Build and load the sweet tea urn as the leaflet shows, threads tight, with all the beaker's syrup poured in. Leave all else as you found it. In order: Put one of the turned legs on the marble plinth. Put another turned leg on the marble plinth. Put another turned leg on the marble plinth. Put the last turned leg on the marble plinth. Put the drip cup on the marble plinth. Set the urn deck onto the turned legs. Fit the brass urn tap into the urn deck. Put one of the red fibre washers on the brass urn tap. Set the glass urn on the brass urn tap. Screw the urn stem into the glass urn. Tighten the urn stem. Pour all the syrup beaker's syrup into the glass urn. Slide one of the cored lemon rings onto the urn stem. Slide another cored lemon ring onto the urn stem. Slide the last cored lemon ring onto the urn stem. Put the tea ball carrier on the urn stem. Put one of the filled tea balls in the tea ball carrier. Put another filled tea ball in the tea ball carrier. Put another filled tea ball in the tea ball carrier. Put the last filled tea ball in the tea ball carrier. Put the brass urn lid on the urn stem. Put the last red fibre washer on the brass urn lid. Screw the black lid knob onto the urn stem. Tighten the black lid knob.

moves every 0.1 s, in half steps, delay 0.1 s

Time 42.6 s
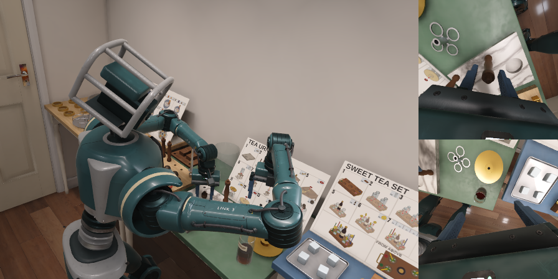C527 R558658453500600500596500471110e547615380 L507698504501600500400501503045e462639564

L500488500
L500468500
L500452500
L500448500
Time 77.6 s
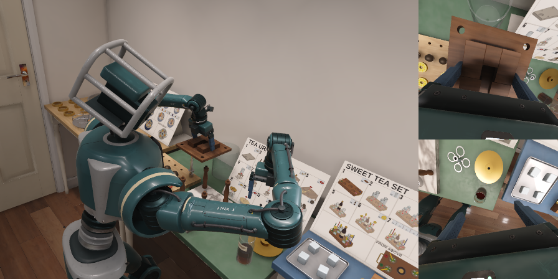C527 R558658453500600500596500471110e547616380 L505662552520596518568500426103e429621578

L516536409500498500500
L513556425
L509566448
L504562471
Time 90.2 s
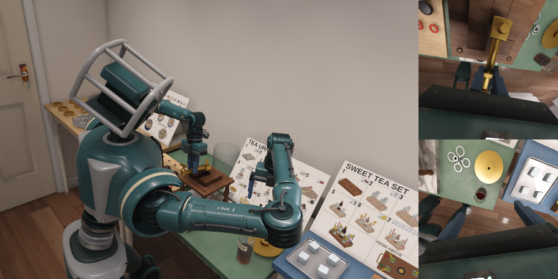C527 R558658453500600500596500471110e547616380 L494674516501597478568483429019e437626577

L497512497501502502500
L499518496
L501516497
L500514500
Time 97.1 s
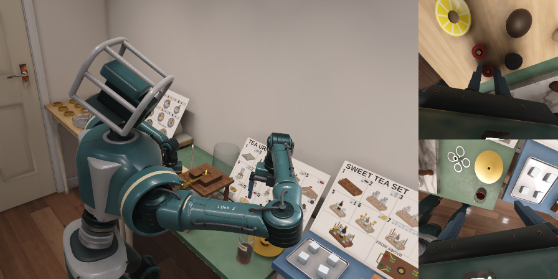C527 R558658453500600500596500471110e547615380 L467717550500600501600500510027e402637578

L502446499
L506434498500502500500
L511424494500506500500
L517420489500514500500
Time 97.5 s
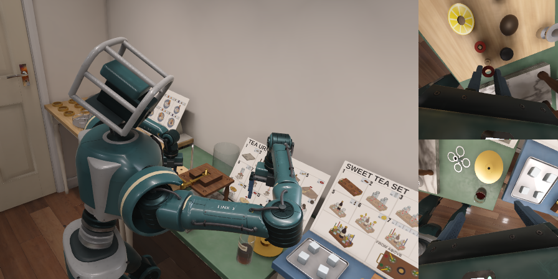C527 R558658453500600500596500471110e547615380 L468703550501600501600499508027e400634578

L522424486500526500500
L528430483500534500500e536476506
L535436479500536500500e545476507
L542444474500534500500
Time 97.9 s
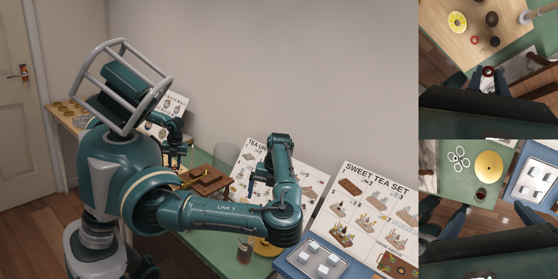C527 R558658453500600500596500471110e547615380 L473689547501600501599499489027e404631579

L549450470498534501500
L554456468498536501500
L558464466500536500500
L561470463500534500500
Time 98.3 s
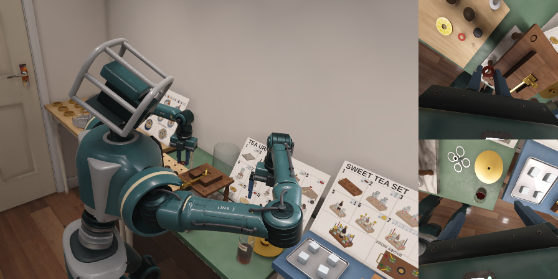C527 R558658453500600500596500471110e547615380 L485678539501600500592499460027e422626580

L563472462500534500500
L563474462500534500500
L561476463499534498500
L555488465499532498500
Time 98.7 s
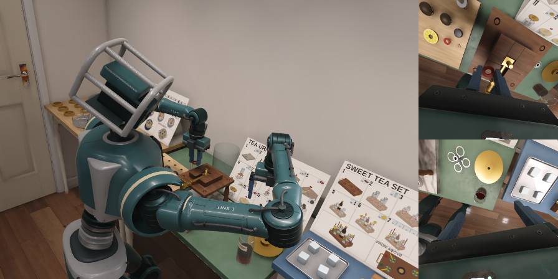C527 R558658453500600500596500471110e547615380 L497673532500600500580500441027e435624577

L547504470500528500500
L531510480500520500500
hold
L502502499
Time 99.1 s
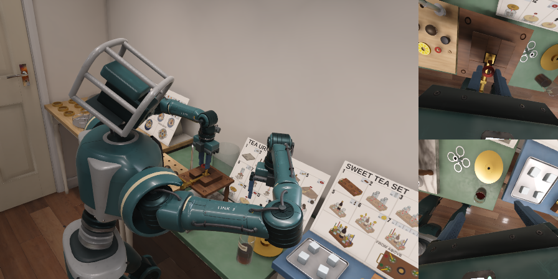C527 R558658453500600500596500471110e547615380 L506673526500600500568500427027e447624573

hold
hold
L507504508
L513508512
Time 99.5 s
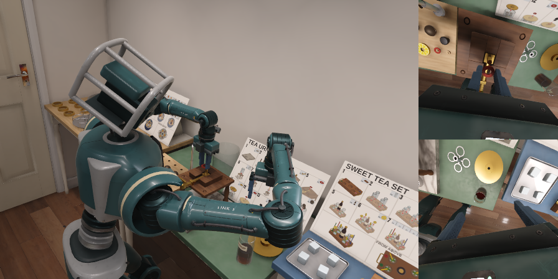C527 R558658453500600500596500471110e547615380 L506673527501600500569499427027e447624573

L513512512
L509512507
L504516505
L501520502
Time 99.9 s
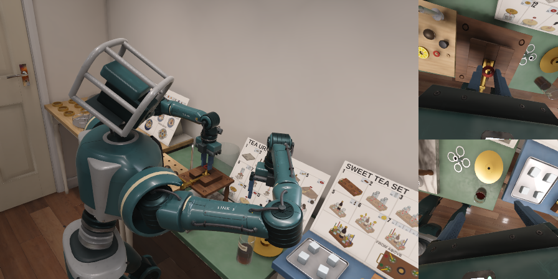C527 R558658453500600500596500471110e547615380 L508676529501600500569499427027e447625573

L500522500
L500522500
L500522500
L500522500
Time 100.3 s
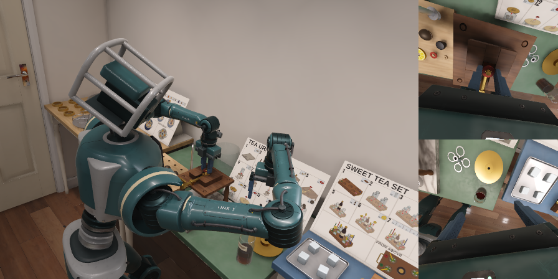C527 R558658453500600500596500471110e547615380 L508680529501600500569499427027e447628573

L500514500
hold
hold
L500500500500500500513
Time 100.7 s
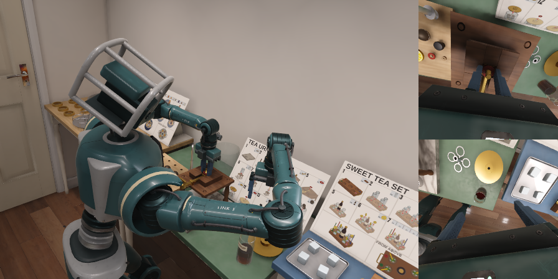C527 R558658453500600500596500471110e547615380 L508683529501600500569499427027e447629573

hold
hold
hold
L500498500
L500490500
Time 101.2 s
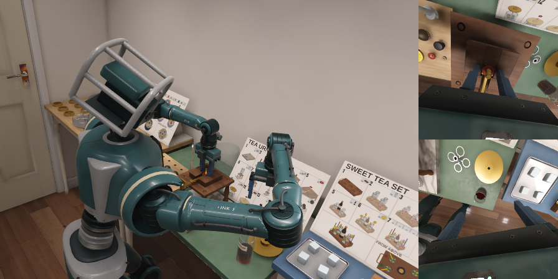C527 R558658453500600500596500471110e547615380 L508683529501600500569499427040e447629573

L503482501500504500500
L514486516501514497500
L525496534501526497500
L531500544503534497500
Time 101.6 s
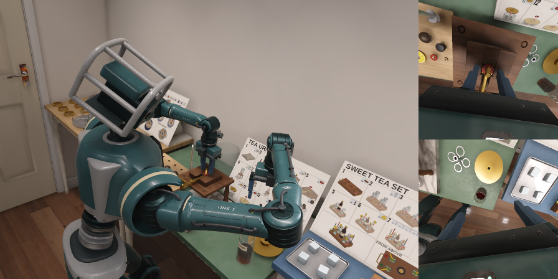C527 R558658453500600500596500471110e547615380 L510680531502600500563499423040e447628573

L531500544503536497500e498490501
L531500544503536497500e500492500
L531500544501536497500
L530502547501536497500
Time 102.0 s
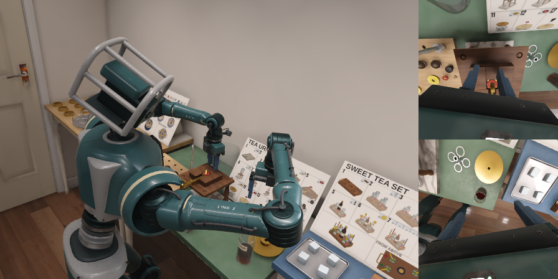C527 R558658453500600500596500471110e547615380 L516680540504600501544500410040e447627573

L528500547502536495500
L526500548502536495500
L524500549501536496500
L520500548501534496500
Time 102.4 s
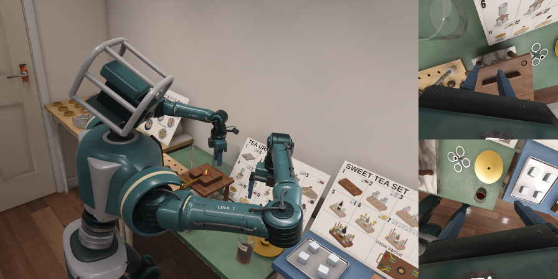C527 R558658453500600500596500471110e547615380 L523680551507600501515500401040e447628573

L518500549501534496500
L514500550501536496500
L510500552501536496500
L505500554501536496500
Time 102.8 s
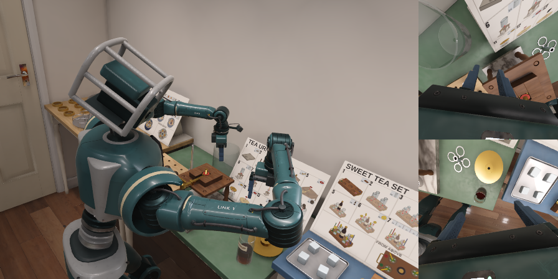C527 R558658453500600500596500471110e547615380 L526680560510600499492500400040e447628574

L503500554499536496500
L500500553499536496500
L499500551499536496500
L499500549499534496500
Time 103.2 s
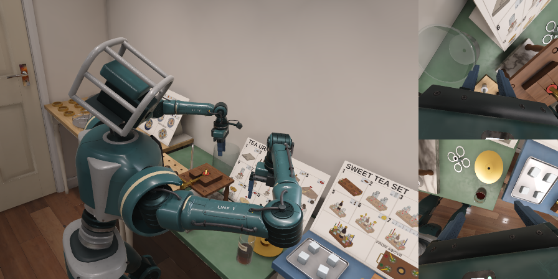C527 R558658453500600500596500471110e547615380 L527680572512599495466499406040e445629574

L499502543499528498500
L500502523501518497500
L501500508
hold
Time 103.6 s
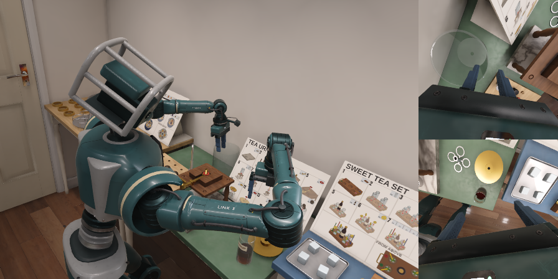C527 R558658453500600500596500471110e547615380 L527680580513599492448500415040e445630574

L500500500
L500504500
L500522500
L499542498499500503500
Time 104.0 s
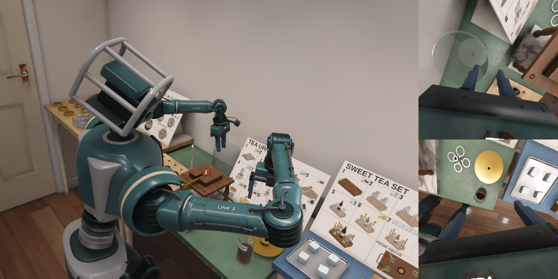C527 R558658453500600500596500471110e547615380 L527681581513599493447501415040e445630574

L499556498
L500556500
L500548500
L500534500
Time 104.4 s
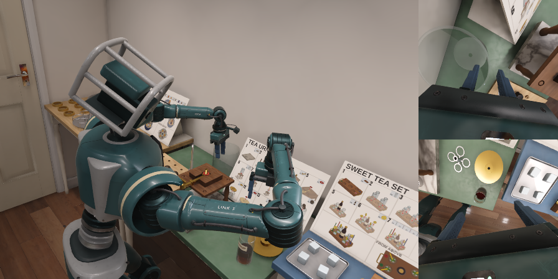C527 R558658453500600500596500471110e547615380 L527691581512599492447499415040e446634574

L500518500
L500506500
L500500500500498500500
hold
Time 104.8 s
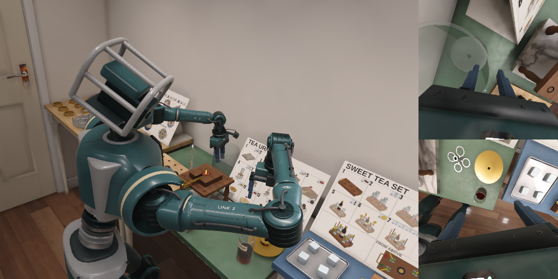C527 R558658453500600500596500471110e547615380 L527696580512599492447499415040e446636573

hold
L500500500500500500460
hold
hold
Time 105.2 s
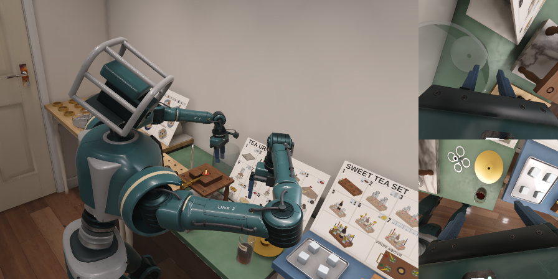C527 R558658453500600500596500471110e547615380 L527696580512599492448499415037e446636573

hold
hold
hold
hold
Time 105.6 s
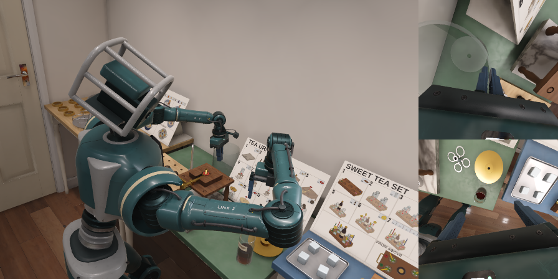C527 R558658453500600500596500471110e547615380 L527696580512599492448499415005e446636573

L498500501500500500500
L498496501
L498484501
L498468501
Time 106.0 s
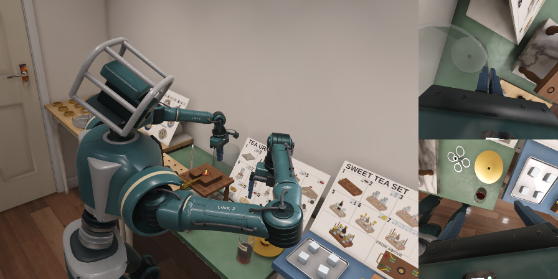C527 R558658453500600500596500471110e547615380 L527696580512599492447500415004e446636574

L502446499
L505428496
L501406491505498496500
L497396486503494497500
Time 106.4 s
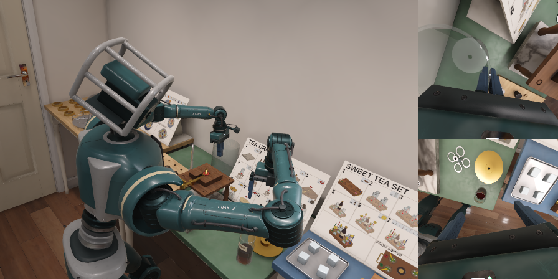C527 R558658453500600500596500471110e547615380 L526687580511599491448498415004e446633574

L496392476503486497500
L494400466504478499500e490452502
L490408450504474499500e490456502
L486420437501474497500e490462502
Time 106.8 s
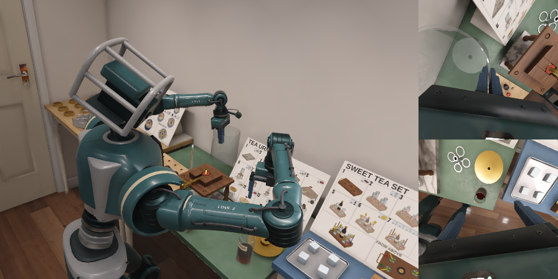C527 R558658453500600500596500471110e547615380 L525666575512599493457499410004e445623574

L484436425501474497500
L482448415501474497500
L481458407502474499500
L481462407502474499500
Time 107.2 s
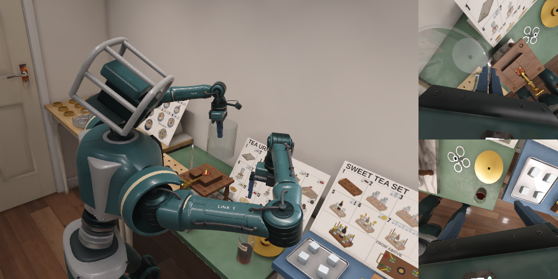C527 R558658453500600500596500471110e547615380 L522653559513599495476498403004e443617574

L481464407502474499500
L480466405502472499500
L480466403502472499500
L480466405502474499500
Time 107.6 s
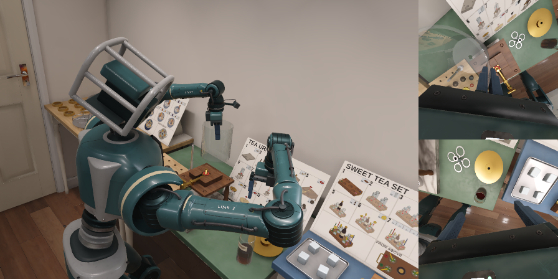C527 R558658453500600500596500471110e547615380 L517645537514599498499498400004e447611572

L481470407502474499500
L483478411502476499500
L485492429502480499500
L489506451504484501500e519482482
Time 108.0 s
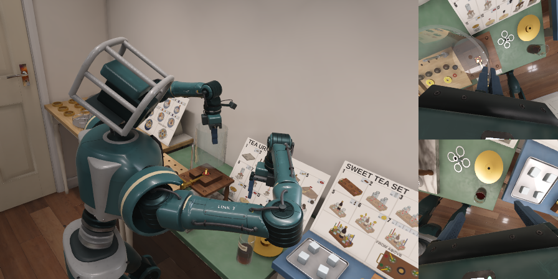C527 R558658453500600500596500471110e547615380 L514641519514599500516497401004e452607568

L494508477e511488490
L497500492503498501500e503494497
Le501496497
L499494503504500501500
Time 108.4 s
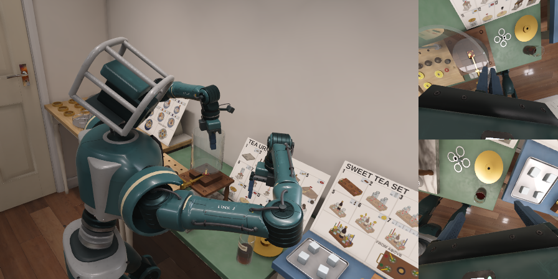C527 R558658453500600500596500471110e547615380 L512642512514599501523497403004e454605566

hold
L500496500
L500500506505500502500
L500504511
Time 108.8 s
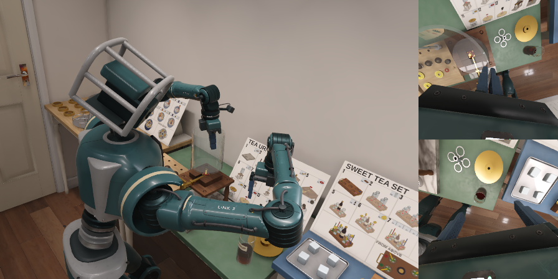C527 R558658453500600500596500471110e547615380 L512642513515599501523498403004e454605566

L500506511
L501508508
L499512504
L498516501
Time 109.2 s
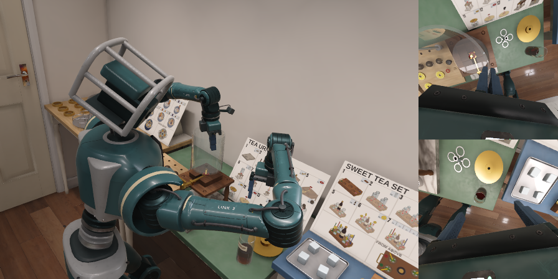C527 R558658453500600500596500471110e547615380 L513645515514599502523498403004e454606566

L498518501
L498520501
L498520501
L500518500
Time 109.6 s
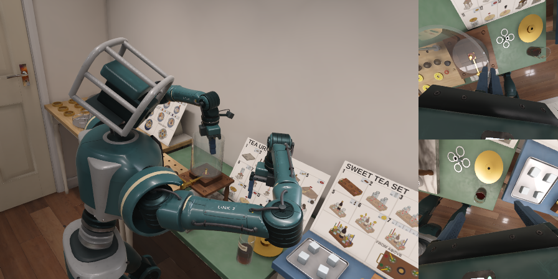C527 R558658453500600500596500471110e547615380 L513651515514599502523498403004e454610567

L500508500
L498502501
hold
hold
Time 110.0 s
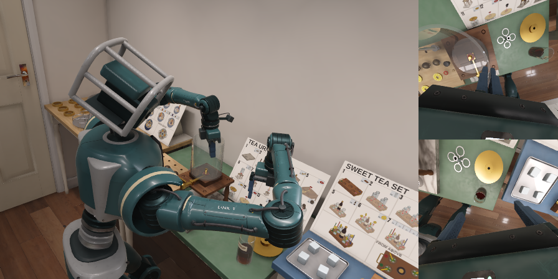C527 R558658453500600500596500471110e547615380 L513653515514599503523499403004e454610567

hold
L500502500497500499530
hold
hold
